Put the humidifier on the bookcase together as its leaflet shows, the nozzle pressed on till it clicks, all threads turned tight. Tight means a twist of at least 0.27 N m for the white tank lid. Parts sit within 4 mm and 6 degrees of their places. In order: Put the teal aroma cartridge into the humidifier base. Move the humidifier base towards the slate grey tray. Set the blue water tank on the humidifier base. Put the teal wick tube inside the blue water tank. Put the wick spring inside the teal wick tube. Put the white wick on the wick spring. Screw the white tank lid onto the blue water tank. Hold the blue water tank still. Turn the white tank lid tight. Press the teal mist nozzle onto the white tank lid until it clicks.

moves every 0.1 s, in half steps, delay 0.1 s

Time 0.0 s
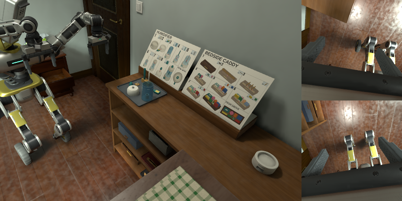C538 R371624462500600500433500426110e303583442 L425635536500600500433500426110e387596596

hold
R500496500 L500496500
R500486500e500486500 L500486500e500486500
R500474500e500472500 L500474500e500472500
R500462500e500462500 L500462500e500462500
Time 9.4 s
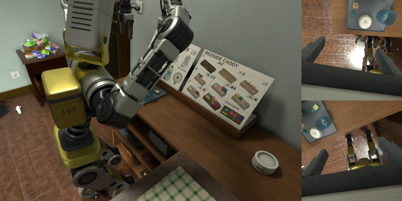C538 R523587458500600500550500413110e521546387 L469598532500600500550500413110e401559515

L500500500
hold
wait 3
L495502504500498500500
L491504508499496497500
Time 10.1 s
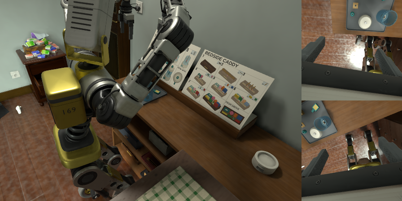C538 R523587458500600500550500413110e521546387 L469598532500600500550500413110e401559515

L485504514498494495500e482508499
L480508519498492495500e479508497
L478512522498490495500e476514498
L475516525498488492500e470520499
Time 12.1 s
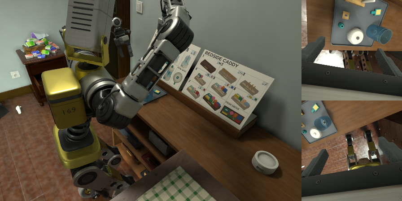C538 R523587458500600500550500413110e521547387 L471638541532592477558461428110e389599523

Re501500498 L562524468503516495500e541512516
L559518469504516498500e543504517
L560512467506518497500e547498518
L553510471508516498500e542496515
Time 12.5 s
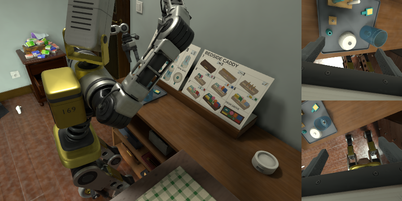C538 R523587458500600500550500413110e521546387 L485643534533591474546460421110e400603527

Re500504500 L542508475509514500500e538492510
L537504480509512500500e535490511
L533500482509512500500e530488508
Re501498498 L527500485509510500500e525486505
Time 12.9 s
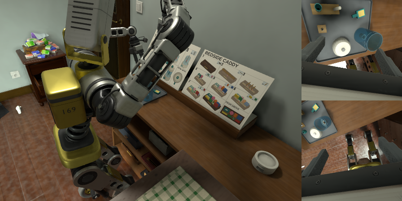C538 R523587458500600500550500413110e521546387 L494645529530592476538465414110e407602529

Re500502500 L520500489507508499500e519486504
L517500491505506498500e515492502
L510500494504504500500e509492500
L506500497
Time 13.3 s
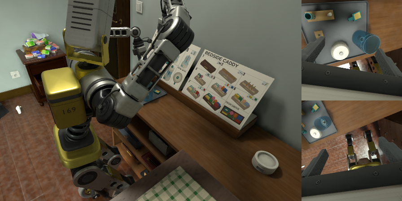C538 R523587458500600500550500413110e521546387 L499645526529594480533470410110e411599530

L505498498502502501500
hold
hold
hold
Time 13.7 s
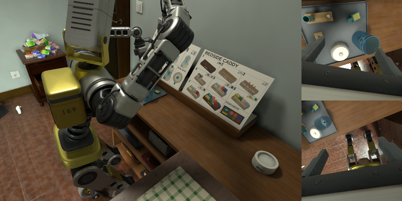C538 R523587458500600500550500413110e521546387 L500645526528594481531472409110e413598530

R513512489501500498500 L501502503504512498460
R531526478502502497500 L504506505509526496460
R557542461504504493500 L510508506516546495460
R576558447506506490500e538510432 L514510508523566492460
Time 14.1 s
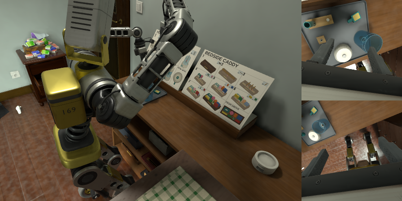C538 R529593453503600502549500413110e526548380 L501646527527595482512478403065e415599530

R585566440507506488500e538514425 L515512506524578486460
R586566438508508486500e535518426 L512514507522580482486
R587566439509508484500e531522428 L514520508517570482500
R587566439507508483500e527526432 L515528506513554485500
